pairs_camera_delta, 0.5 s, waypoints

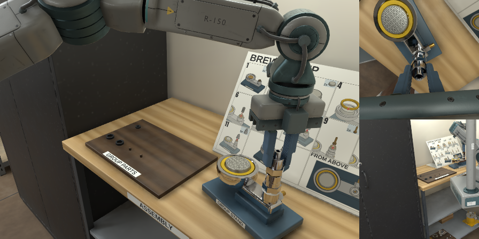R 180 72 540, -1 89 45, 99 -5 10, 25. Camera 468, 0 -89 -45

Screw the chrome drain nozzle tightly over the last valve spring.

position x=+0 y=+0 z=+0 rotation rx=-0.3 ry=+43.7 rz=+21.8 grip=+15
